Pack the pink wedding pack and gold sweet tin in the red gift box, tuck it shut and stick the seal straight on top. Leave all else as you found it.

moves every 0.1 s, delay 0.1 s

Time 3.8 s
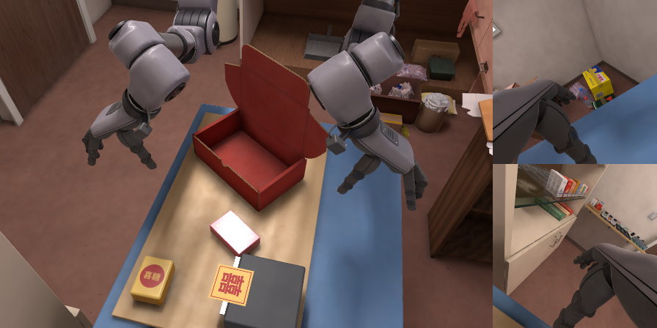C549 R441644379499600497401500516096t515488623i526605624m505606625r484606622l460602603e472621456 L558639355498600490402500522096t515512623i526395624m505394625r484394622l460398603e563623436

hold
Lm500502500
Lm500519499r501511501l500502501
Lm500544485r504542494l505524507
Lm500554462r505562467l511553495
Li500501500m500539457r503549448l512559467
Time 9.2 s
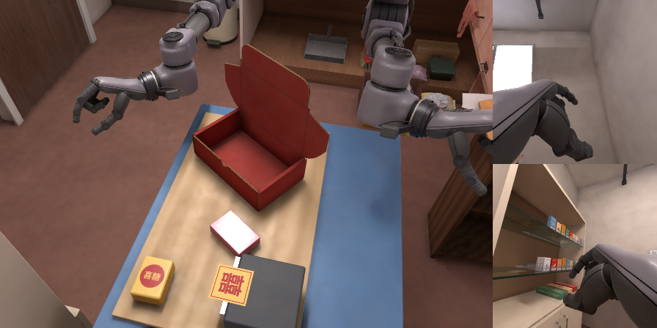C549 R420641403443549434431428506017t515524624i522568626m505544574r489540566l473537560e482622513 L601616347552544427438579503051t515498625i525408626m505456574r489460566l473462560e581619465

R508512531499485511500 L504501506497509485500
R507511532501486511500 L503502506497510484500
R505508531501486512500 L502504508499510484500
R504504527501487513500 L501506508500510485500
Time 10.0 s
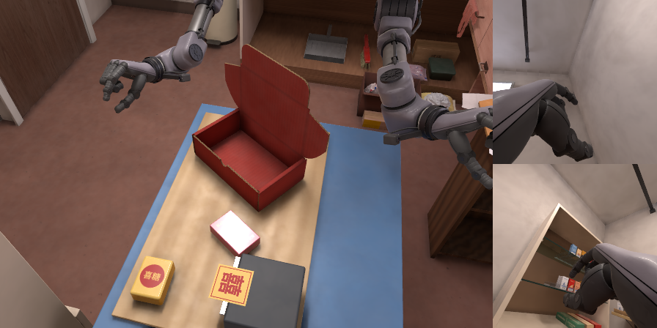C549 R426645426463532413467408481017t515524624i522569626m505544574r489540566l473537560e478617541 L603618354541517411486598513051t515498625i525408626m505456574r489460566l473462560e593622481

R508490509499487514500 L498512511503510485500
R509490507498487513500 L498512511503510485500
R510490506499487513500 L498512511503509485500
R511490506499486513500 L498511511503509484500
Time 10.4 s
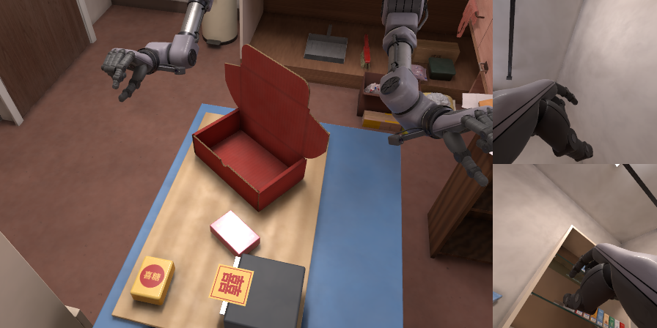C549 R430640430475524406490403478017t515524624i522569626m505544574r489540566l473537560e472615545 L601623358531514406511598518051t515498625i525408626m505456574r489460566l473462560e599621488

R511492507499486513500 L496510512503510484500
R512493507500486513500 L495509512502510485500
R512495507500486512500 L493507512501510486500
R512496507500485512500 L490505512500511485500
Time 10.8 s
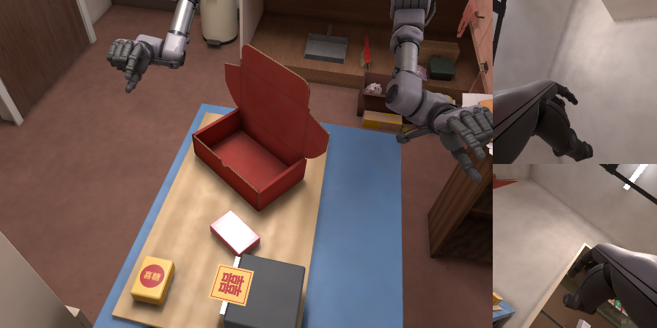C549 R436636433491520403514403478017t515524624i522569626m505544574r489540566l473537560e464613548 L599627363520512403536592518051t515498625i525408626m505456574r489460566l473462560e604620492

R512496508501485512500 L487503513500512486500
R512497510501486512500 L485501512499513487500
R511499511501485512500 L482500512499514487500
R511500512501485512500 L479499512498514488500
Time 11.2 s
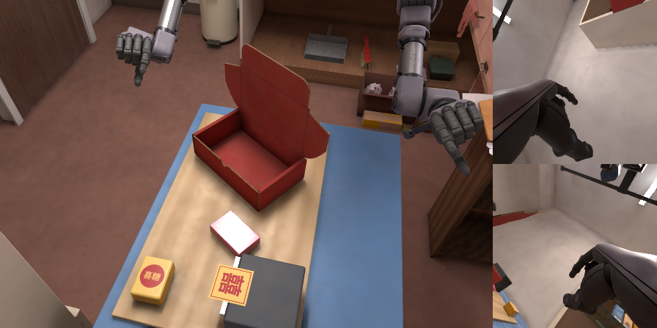C549 R442635437508521403536408483017t515524624i522569626m505544574r489540566l473537560e455609550 L592629369504509400557582510051t515498625i525408626m505456574r489460566l473462560e609618495

R510500512502485511500 L475499513498515490500
R509501513502486511500 L474498514499516490500
R508502515502485512500 L473497515499517490500
R507502516502485512500 L471497516499517491500
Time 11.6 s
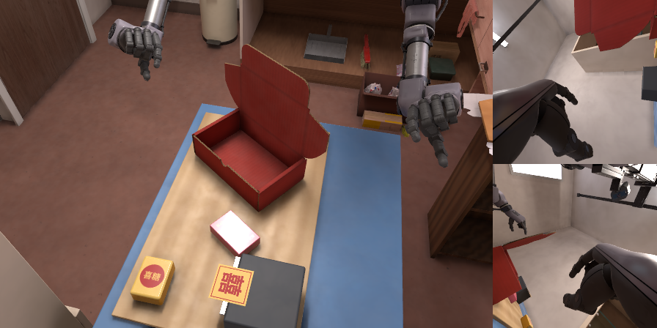C549 R447636443525527407554417491017t515524624i522569626m505544574r489540566l473537560e447605552 L580628375484509402570571494051t515498625i525408626m505456574r489460566l473462560e612618496

R505502516502485512500 L470498516500517492500
R504502517502485512500 L469498517500517491500
R503503518502485512500 L470498518501517491500
R502503519501485512500 L471499519502517491500
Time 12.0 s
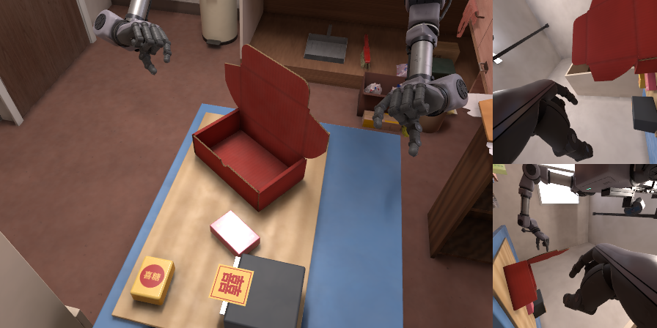C549 R450637450537534414568427500017t515524624i522569626m505544574r489540566l473537560e439601553 L568628381465512407575562479051t515498625i525408626m505456574r489460566l473462560e613617496

R501503520501485511500 L471500520502517491500
R500502519502485511500 L472500519503516491500
R498501519502485511500 L473501519504515490500
R497501520501485511500 L473501520504514488500
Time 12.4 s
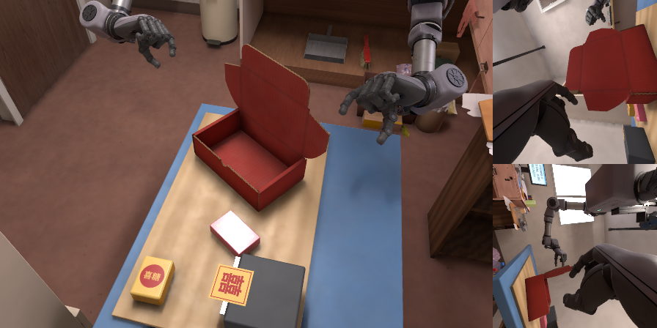C549 R451639459549543424578439515017t515524624i522569626m505544574r489540566l473537560e430594553 L555629390446522419577553464051t515498625i525408626m505456574r489460566l473462560e614617495

R496501521501485511500 L475502520504513487500
R495500521501484511500 L477502520505512486500
R494499520501484511500 L480502518506510486500
R494498519501484510500 L482501515506508485500
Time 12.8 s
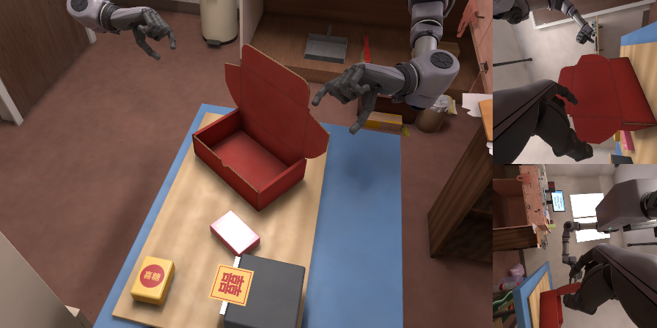C549 R449639468556553437582453533017t515524624i522569626m505544574r489540566l473537560e421585552 L544631399438539432578541453051t515498625i525408626m505456574r489460566l473462560e614617493

R493497519500484510500 L485500513505505483500
R492497519500483510500 L487498509504501482500
R492496519500483509500 L491495505503497484500
R492496517500484507500 L495493501502494486500
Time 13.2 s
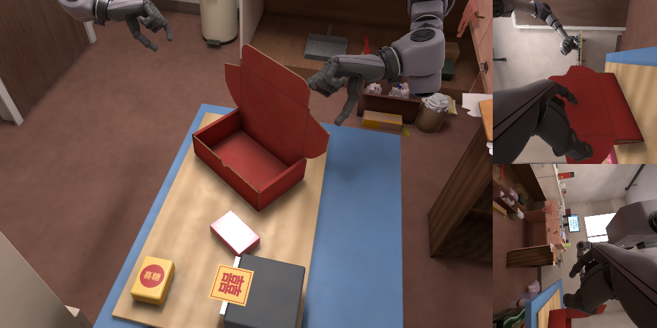C549 R446639478561564453577467555017t515524624i522569626m505544574r489540566l473537560e410573549 L537632405449560439584522451051t515498625i525408626m505456574r489460566l473462560e612618491

R495497510500490504500 L498495499501496492500
R499499503
L501499501500500500500
L500500501
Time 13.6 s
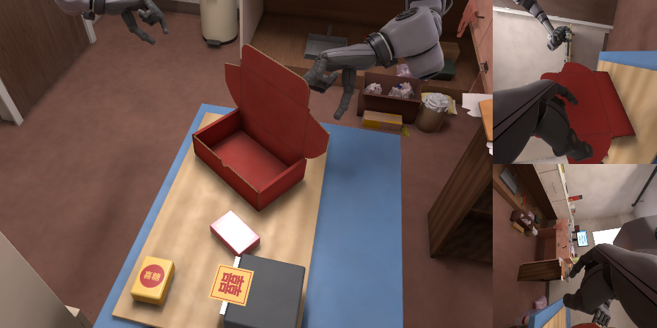C549 R444638482563567461571471564017t515524624i522569626m505544574r489540566l473537560e408570548 L537631405458566437589514456051t515498625i525408626m505456574r489460566l473462560e611618490

hold
R499499501500499501500
R497497506500493503500 L500498499500499498500
R494496512499488505500 L500496499500497497500
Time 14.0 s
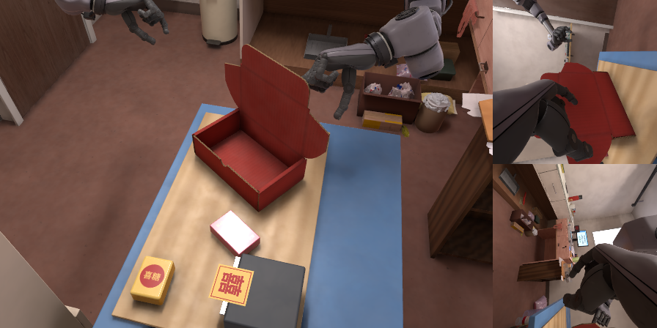C549 R444638482563567461571471564017t515524624i522569626m505544574r489540566l473537560e407569547 L537631405458566437589514456051t515498625i525408626m505456574r489460566l473462560e611618490

R494496511499489504500
R496497507500492502500 L500500500500499499500
R499499504500496501500
hold
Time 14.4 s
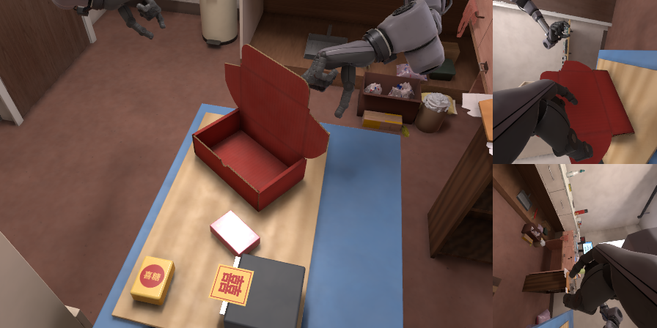C549 R442636487565570470561475575017t515524624i522569626m505544574r489540566l473537560e403563544 L537630405462567436590511458051t515498625i525408626m505456574r489460566l473462560e611618490

hold
hold
hold
B500499504
B499497512
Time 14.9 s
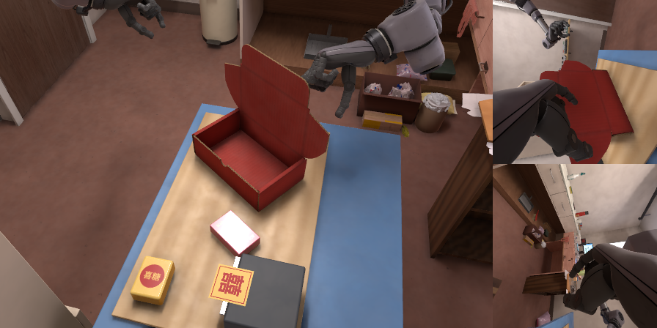C549 R442636487564571470561476575017t515524624i522569626m505544574r489540566l473537560e403563544 L537630405462567436590511458051t515498625i525408626m505456574r489460566l473462560e611618490

B498495520
B497493528
B497490536
B496488544
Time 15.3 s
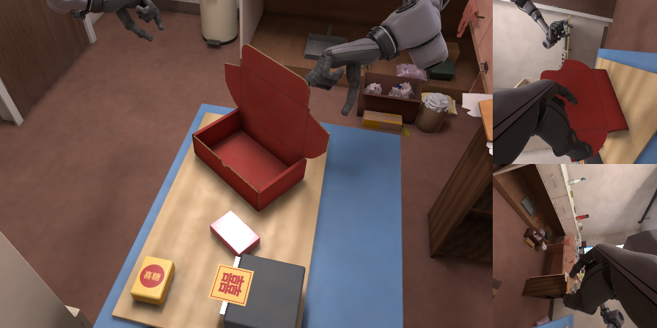C549 R441636483566571474557476578017t515524624i522569626m505544574r489540566l473537560e400563538 L541630406466567434592511463051t515498625i525408626m505456574r489460566l473462560e610618495

B496487550
B496485558
B495484563
B494482568
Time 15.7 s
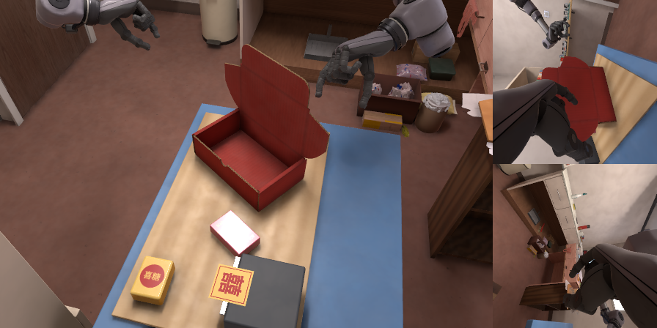C549 R441636472569571484545475586017t515524624i522569626m505544574r489540566l473537560e391563520 L551630411476567430597511478051t515498625i525408626m505456574r489460566l473462560e606618510

B494481573
B495480577
B495479579
B494478581
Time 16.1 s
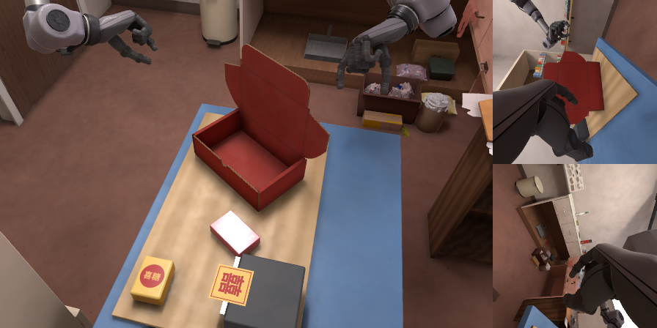C549 R443636457571571500525475594017t515524624i522569626m505544574r489540566l473537560e385563493 L564630421492567426599511499051t515498625i525408626m505456574r489460566l473462560e597618529

L499500500 B493478582
B494478584
B494479582
B494479580
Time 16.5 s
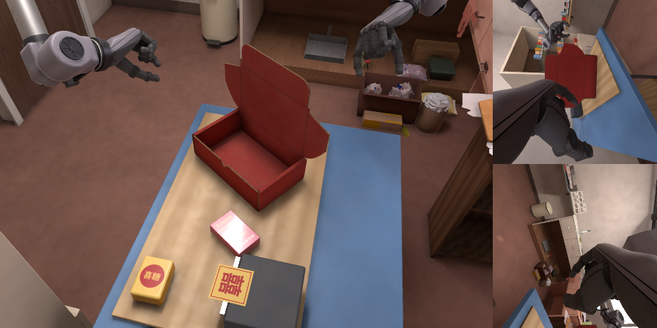C549 R451636438568571519498475597017t515524624i522569626m505544574r489540566l473537560e385563453 L576630437512567427596511526051t515498625i525408626m505456574r489460566l473462560e576618552

B494479580
B494480575
B495481573
B495483566
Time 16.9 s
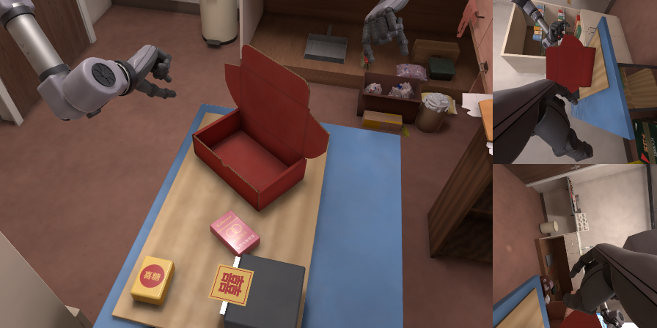C549 R461636425562571535475475594017t515524624i522569626m505544574r489540566l473537560e394563424 L584630453529567432587511548051t515498625i525408626m505456574r489460566l473462560e557618564

B495484561
B496485555
L500500500 B496487550
B496489542
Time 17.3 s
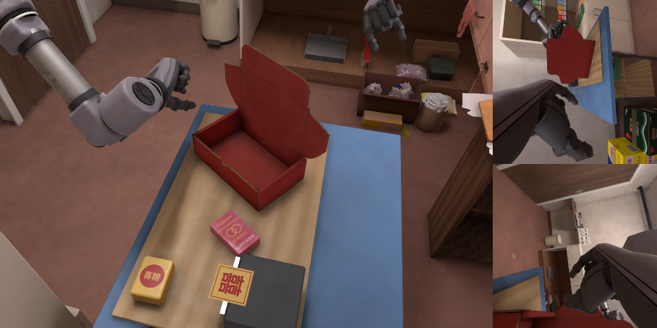C549 R471636416554571545459475588017t515524624i522569626m505544574r489540566l473537560e404563404 L586630466541567438577511563051t515498625i525408626m505456574r489460566l473462560e541618570

B497491534
B498493527
B499496519
B499498511
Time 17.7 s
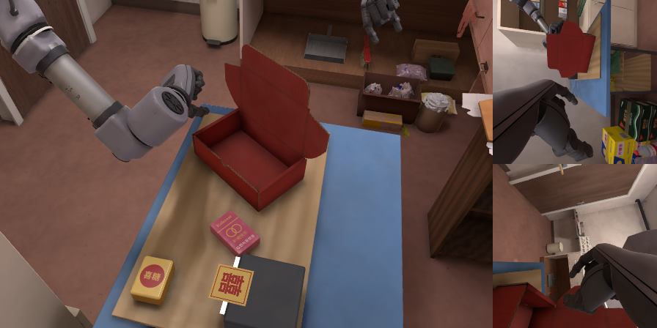C549 R477636412550571550451476583017t515524624i522569626m505544574r489540566l473537560e411563395 L587630473547567443570511570051t515498625i525408626m505456574r489460566l473462560e533618572

hold
hold
hold
hold
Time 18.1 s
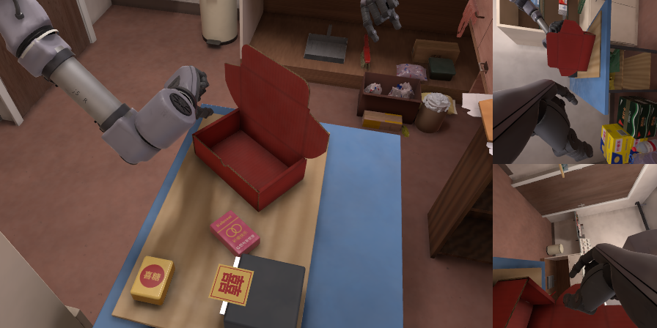C549 R478636412549571551450476583017t515524624i522569626m505544574r489540566l473537560e411563395 L587630474548567443569511571051t515498625i525408626m505456574r489460566l473462560e532618573

hold
R499504500
R499509500
R499515500
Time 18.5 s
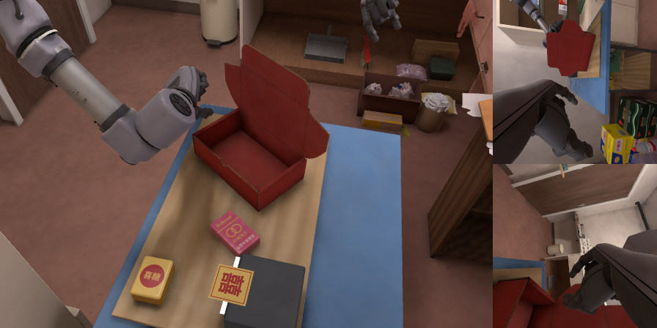C549 R478637412549571551450476583017t515524624i522569626m505544574r489540566l473537560e411566397 L587630474548567443569511571051t515498625i525408626m505456574r489460566l473462560e532618572

R498520500
R498517500
R499511500
R499506499
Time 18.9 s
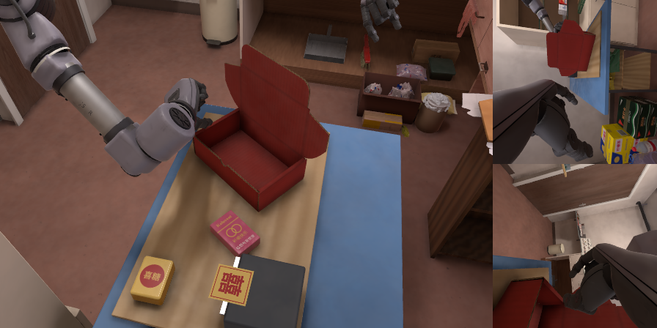C549 R477644412550570551450475583017t515524624i522569626m505544574r489540566l473537560e411575402 L587630474548567443569511571051t515498625i525408626m505456574r489460566l473462560e532618572

R500502500
hold
hold
R501506501t500502500i500498500
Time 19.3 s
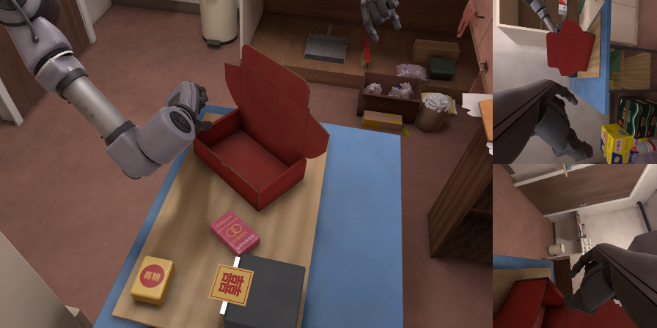C549 R477645412550570551450476583017t515524624i522569626m505544574r489540566l473537560e412577403 L587630474548567443569511571051t515498625i525408626m505456574r489460566l473462560e532618572

R503513503t500506499i499495499m500500499
R506520505500501500500t500501500i500499500m500499500
R508525506m500499500
R507522505t500499500
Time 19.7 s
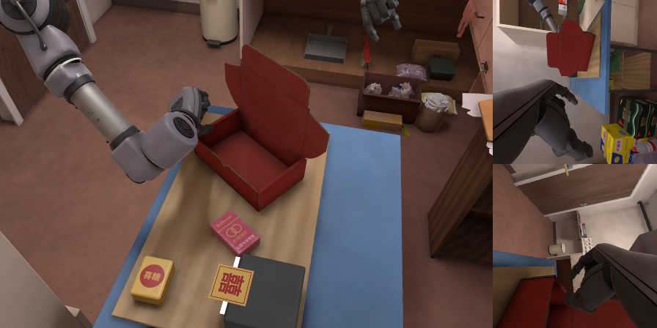C549 R479652413550570550450476583013t515527624i522566625m505543574r489540566l473537560e415587409 L587630474548567443569511571051t515498625i525408626m505456574r489460566l473462560e532618572

R504516504m500501500
R502508502
hold
hold
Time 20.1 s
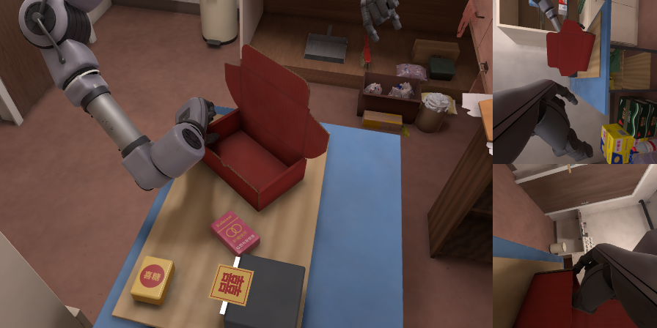C549 R480658415550570551450476583014t515526624i522567626m505544574r489540566l473537560e417592412 L587630474548567443569511571051t515498625i525408626m505456574r489460566l473462560e532618572

hold
Rt500502500i500496500
Rt500504500i500495500
Ri500495500
Rt500503500i500495500
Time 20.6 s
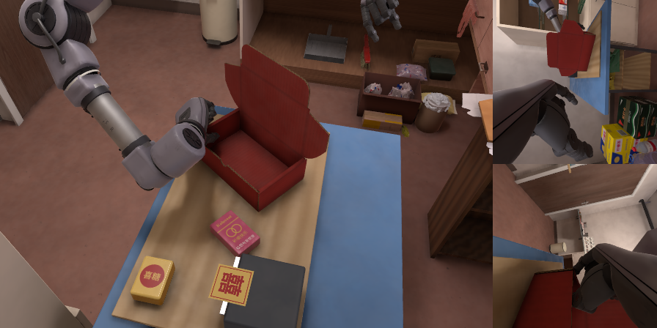C549 R480658415550571550450476583011t515528624i522564626m505544574r489540566l473537560e417592412 L587630474548567443569511571051t515498625i525408626m505456574r489460566l473462560e532618572

Rt500503500i500495500
Ri500494500
Rt500503501i500494500
Rt500503501i500494500
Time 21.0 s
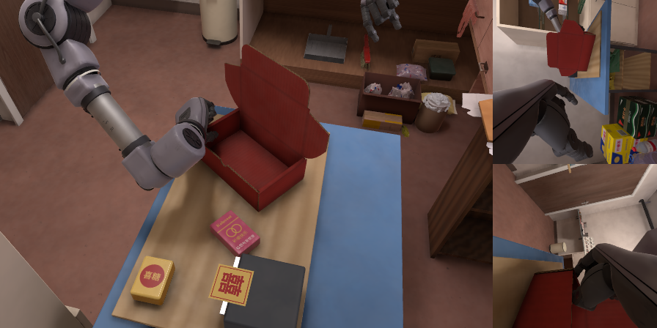C549 R480658415550571550450476583003t515532624i521557626m505544574r489540566l473537560e417592412 L587630474548567443569511571051t515498625i525408626m505456574r489460566l473462560e532618573

Rt500504500i500499499
Rt500502499i500498499
Rt500506498i499492497m500500499r500500499
Rt501510497i499487496m500500497r500500497l500500498
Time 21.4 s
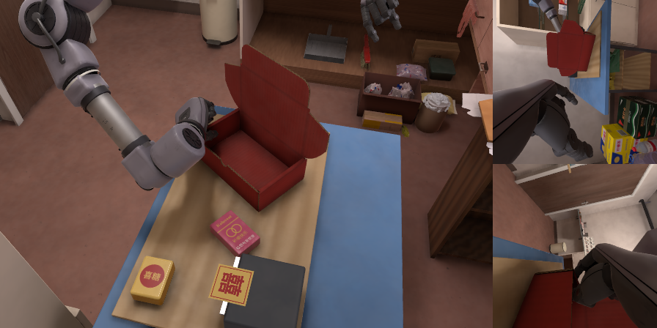C549 R480658415550571550450476583000t515534624i521555626m505544574r489540566l473537560e417592412 L587630474548567443569511571051t515498625i525408626m505456574r489460566l473462560e532618573

Rt501514496i499484494
Ri499486494m500500497r500500497l500500497
R501500501500501500500m500500497r500500497
R502500503500504500500m500500497r500500497l500500498
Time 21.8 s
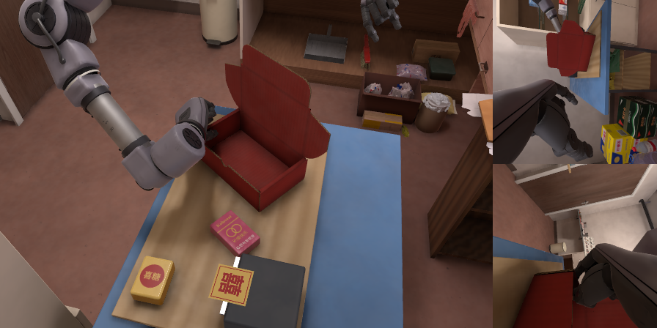C549 R480658415550571550451476584000t514535624i521553626m505544570r489540562l473538556e417592412 L587630474548567443569511571051t515498625i525408626m505456574r489460566l473462560e532618572

R503500506500507500500t503514495m500500497r500500497l500500498
R505500508500510500500
R506500509500512500500m500500497r500501497l500501498
R506500510500513500500
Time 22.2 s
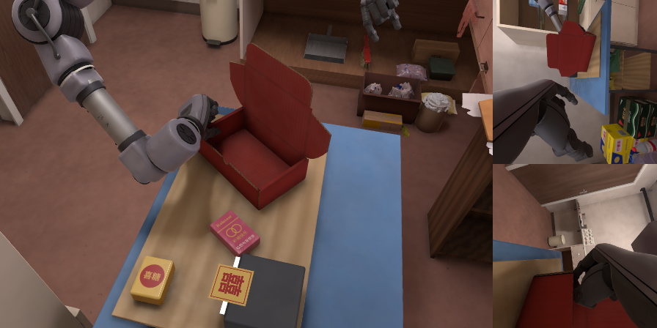C549 R483658418556571543463475590000t514535624i521553625m505544566r489540558l473538554e413589414 L587630474548567443569511571051t515498625i525408626m505456574r489460566l473462560e532618572

R506500510500513500500t503514496i499487495m500500497l500501498
R506500509500513499500r500501499l500501498
R507500509500513499500
R507500510500512500500m500501499r500501499l500501499
